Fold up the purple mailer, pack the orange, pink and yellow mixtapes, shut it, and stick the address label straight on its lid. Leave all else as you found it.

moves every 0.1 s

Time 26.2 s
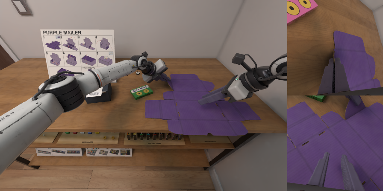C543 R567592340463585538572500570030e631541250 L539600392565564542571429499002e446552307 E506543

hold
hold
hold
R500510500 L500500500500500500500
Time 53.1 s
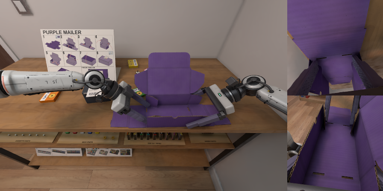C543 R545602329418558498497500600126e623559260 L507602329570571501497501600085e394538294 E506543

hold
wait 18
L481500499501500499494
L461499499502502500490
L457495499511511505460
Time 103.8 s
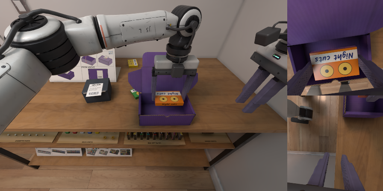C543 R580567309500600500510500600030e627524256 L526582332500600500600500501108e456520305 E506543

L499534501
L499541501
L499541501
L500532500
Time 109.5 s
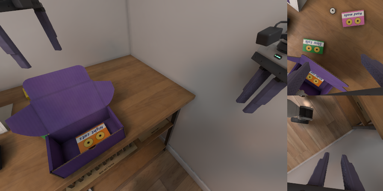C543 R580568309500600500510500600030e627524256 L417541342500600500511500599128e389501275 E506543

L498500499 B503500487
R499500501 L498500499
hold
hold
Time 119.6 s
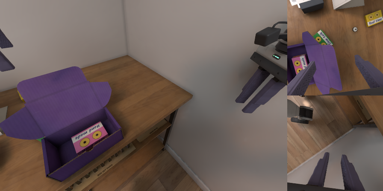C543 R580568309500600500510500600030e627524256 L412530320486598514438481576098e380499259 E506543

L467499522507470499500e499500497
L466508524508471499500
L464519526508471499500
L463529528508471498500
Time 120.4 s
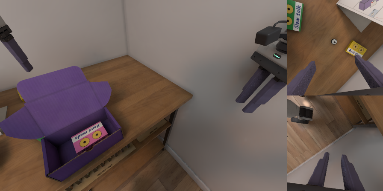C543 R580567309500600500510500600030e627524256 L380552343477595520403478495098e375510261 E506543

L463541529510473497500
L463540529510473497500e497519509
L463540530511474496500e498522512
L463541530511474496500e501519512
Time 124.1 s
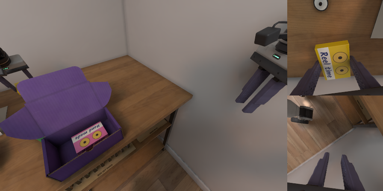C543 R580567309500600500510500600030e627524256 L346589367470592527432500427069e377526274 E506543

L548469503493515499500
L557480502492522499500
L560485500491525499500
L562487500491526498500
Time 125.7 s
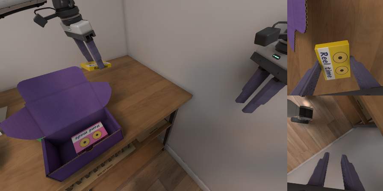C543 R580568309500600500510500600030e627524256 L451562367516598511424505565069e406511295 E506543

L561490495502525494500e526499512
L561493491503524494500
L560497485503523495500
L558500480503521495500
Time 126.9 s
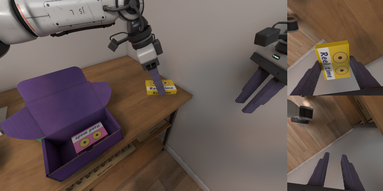C543 R580568309500600500510500600030e627524256 L520570333539592501494501600069e424514303 E506543

L524510477501505498500
L508503492501502499500
hold
hold
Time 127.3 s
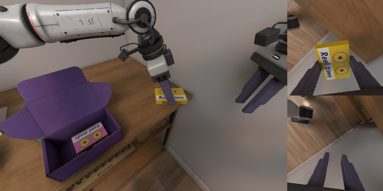C543 R580568309500600500510500600030e627524256 L526572327541591501499499600069e427515304 E506543

hold
hold
B499500503
B497500512
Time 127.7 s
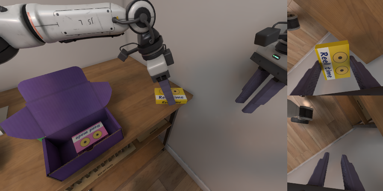C543 R580568309500600500510500600030e627524255 L526572327541591501499500600069e427515304 E506543

B493500524
R499500500 L499499500 B490500537
B487499548
R499500501 L499499500 B485499558
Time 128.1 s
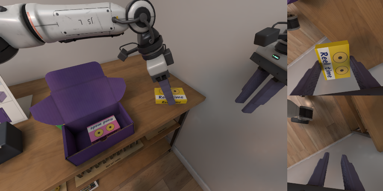C543 R579568309500600500510500600030e628524254 L526572327541591501499500600069e429515306 E506543

L499500500 B483499565
R499499500 B481499571
L499500500 B480499574
B480499575
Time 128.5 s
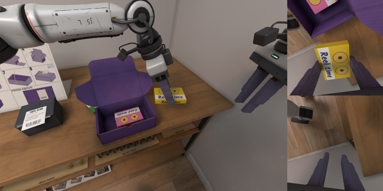C543 R579568310500600500510500600030e628524254 L525572327541591501499500600069e429515307 E506543

R500500500 B480498574
B481498571
B483499565
B485499557
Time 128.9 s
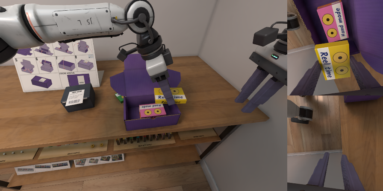C543 R579568310500600500510500600030e628524255 L525572327541591501499500600069e428515306 E506543

B488499548
B490500537
R501500500 L501500500 B494500525
R501500499 L501500500 B497500512
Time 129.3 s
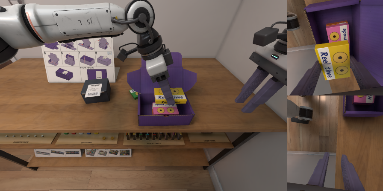C543 R579567309500600500510500600030e627524256 L526572327541591501499499600069e427515304 E506543

L502500500
hold
R500500500
hold
hold
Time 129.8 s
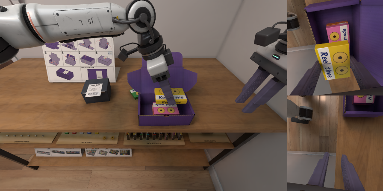C543 R580568309500600500510500600030e627524256 L526572327541591501499500600069e427515304 E506543

L499517507
L498534513
L498541511499499500500
L499538505
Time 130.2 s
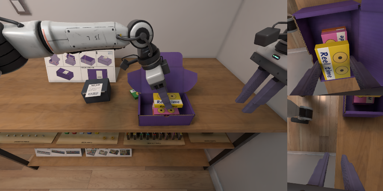C543 R580568309500600500510500600030e627524256 L525584331541591500498500600069e427521305 E506543

L500530501
L500522500501500500510
L499511500501500500508
L499504500500500500500
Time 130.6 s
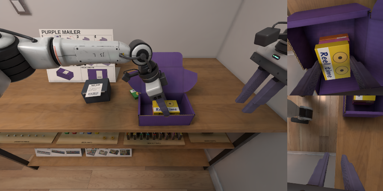C543 R580568309500600500510500600030e627524256 L525594331541591501498500600069e427526306 E506543

L500500500
hold
hold
hold
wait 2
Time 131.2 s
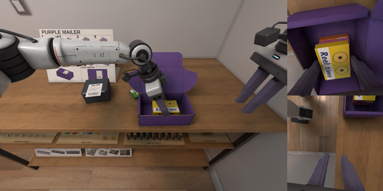C543 R580568309500600500510500600030e627524256 L525594331541591501498500600077e427526306 E506543

R490497521500499509540 L499477500
R479493543500497518540 L495455500500499499485
R476492550500496522540 L483450499501496497500e477475489
R475492550501497522540 L470456496502493495500
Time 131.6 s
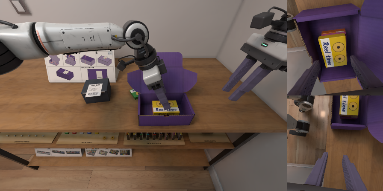C543 R573565324478598499506503600047e622525263 L522579331542591503495499600077e422519304 E506543

R475491551502497522528 L461458496502491493500
R476490551502497522500 L456463499502490493500
R478491548502498521500 L455473506502490493500
R479491545502498519500 L456481513501490492500
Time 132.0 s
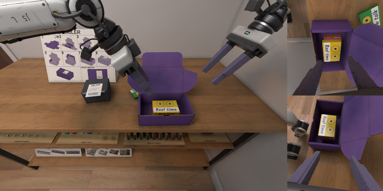C543 R564562343451587498501503600075e611528277 L506565330550586512482496598062e400516293 E506543

R482492538502498516500 L460491518501491493500
R486494530502499513500 L466500521501493494500
R490495525502500511500 L471505523501494495500
R492496518502500507500 L470509528501494495500e483512487
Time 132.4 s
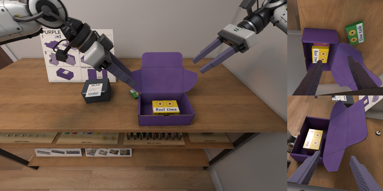C543 R556559359431573498498501600075e595528288 L488562340557579522468497595062e387522285 E506543

L466514535501493494500
R499499502 L463518540501493493500
R501500501500500500500 L462519541501493492500
L470515532501494494500
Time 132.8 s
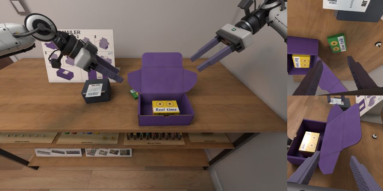C543 R555558361429571499498500600075e591527289 L472569356563572528459500591062e381530281 E506543

L486507515
L498501503501499500500
hold
hold
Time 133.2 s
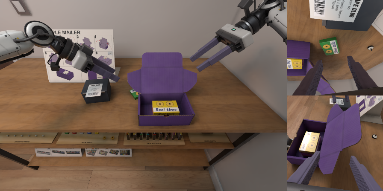C543 R555558361429571498498500600075e590527290 L469571360564571531456500590062e380531280 E506543

R490510500 L503500500
R481520500 L506500500
R477524499 L505500500
R477522499
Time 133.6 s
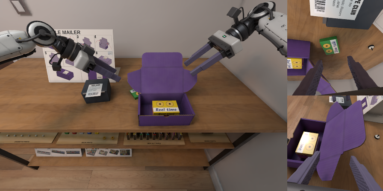C543 R548565361430571498498500600075e595532288 L470571360563571531456500590062e381531280 E506543

R477522499
R480520498500500501460
R488509491500500500460
R496497482500500500460
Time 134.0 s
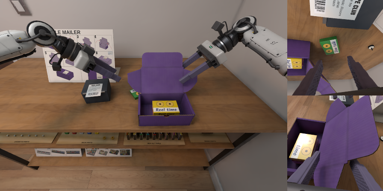C543 R540572359430571498498500600075e598538287 L470571360563571531456500590062e381531280 E506543

R500492478
R501493477500500501460e525500484
R500495478500500501460
R500496480500500500466
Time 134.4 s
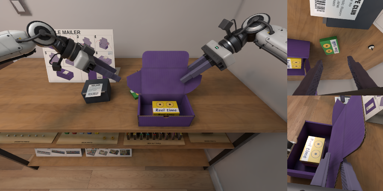C543 R540569349429571499499500600015e609539280 L470571360564571531456500590062e381531280 E506543

R500498488
hold
hold
R500500500500499500500
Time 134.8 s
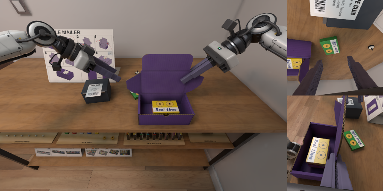C543 R540569346429571499499500600002e611539277 L470571360563571531456500590062e381531280 E506543

hold
hold
L515501501500502500500
L529501501500505500500
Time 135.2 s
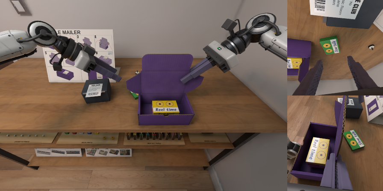C543 R540569346429571499498500600002e611539278 L473571360564571530457500590062e382531282 E506543

L529501494501509501500
L522500485503511501500
L515498477504512501500e500499500
L513497474503513501500e498496497
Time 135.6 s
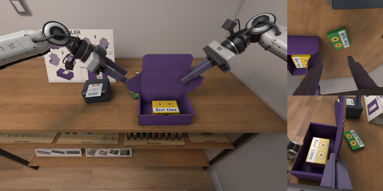C543 R540569346429571499498500600002e611539278 L483571355567571523472496596062e386531286 E506543

L515496475502512500500e500499500
L519496478501511500500e505501505
L524497484500512500500e512498511
L527497491499512500500e519501517
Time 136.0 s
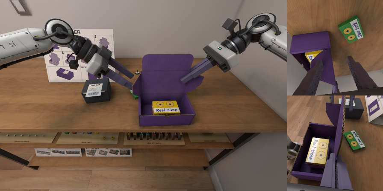C543 R540569346429571498497500600003e611539278 L491570345569571512489494599062e388530288 E506543

L528497499498511499500e525501521
L528499503497509498493
L525501505497504493500
L520501505496498488460
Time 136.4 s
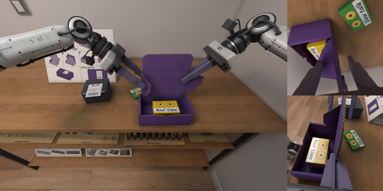C543 R540569346429571499498500600002e611539278 L502569346573568500502498600062e398532296 E506543

L511501503497497490460
L504500500499498496460
L500500500500499500460
hold
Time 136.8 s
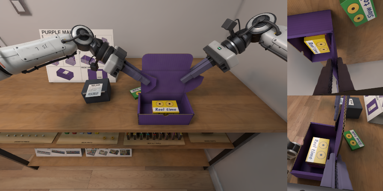C543 R540569346429571499499500600003e611539278 L506569346579562500500500600008e397535296 E506543

L499500501
hold
hold
R500500500500500500540
R500500500500500500540
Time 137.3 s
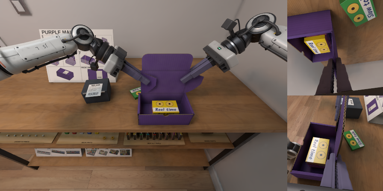C543 R540569347429571499499500600002e611539278 L506569346579562499501500600007e398535296 E506543

R500500499500499500540
R500500500500499500536
hold
hold
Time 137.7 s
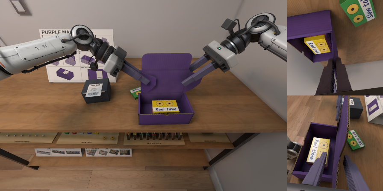C543 R540569346429571499498500600042e611539278 L505569346579562500499501600007e397535295 E506543

R507500503
R518500508
R528501506
R534504496500501500500
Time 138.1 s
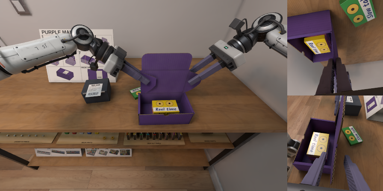C543 R549569348429571499498500600044e611538278 L505569346579562500500501600007e397535295 E506543

R535505487
R531504482
R520502479
R505500475
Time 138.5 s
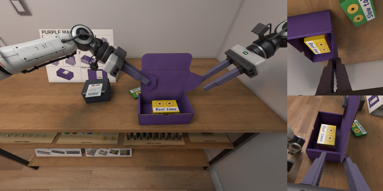C543 R560571340429571500499499600045e619540269 L505569346579562500500500600007e397535295 E506543

R493499475
R484496477
R479494485500500500460
R477494496500500501460
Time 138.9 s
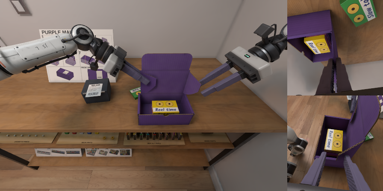C543 R553569332430571501500499600045e624541263 L505569346579562499500501600007e398535296 E506543

R480494506500499501460
R485496513e489495515
R491499511503500500470 L500501499505499500500
R496504501511501500500 L501502493512500500500
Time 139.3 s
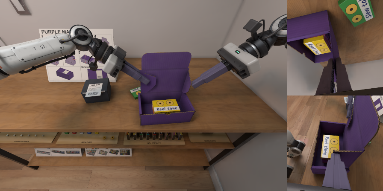C543 R548568336429571502499496600000e621539267 L505569346579562504499495600007e396535295 E506543

R500506492516500500500 L501503489516500500500
R501507489517500501500 L500504488516501500500
R500509491517500501500 L500505489516501500500
R500510491517500500500 L500506490516501501500
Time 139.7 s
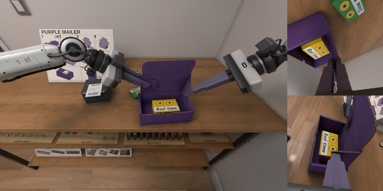C543 R548571332429567521500470595000e629543255 L505570341579558520498469595006e389535289 E506543

R500509491517500500500 L499507490516501501500
R500510492517500500500 L499507490516500501500e489495489
R499511493517499501500 L499508491516500501500
R499511493517499501500 L499509491516501502500
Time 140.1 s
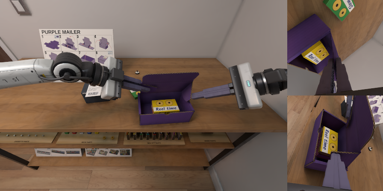C543 R548576328429559538499446584000e634545241 L505572337579551534499446584006e384534284 E506543

R500512494517500500500 L499509491516501501500
R500512495517500500500 L499510492516500501500
R500509497513500500500 L500508494512500501500
R500504499 L500505497505500500500
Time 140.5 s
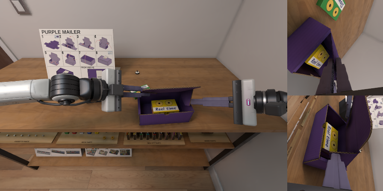C543 R548580326429550550499429571000e637545230 L505574334578543544499429570006e381539281 E506543

hold
hold
R519487502497500499540 L500502501499500501500
R535473504492500496540
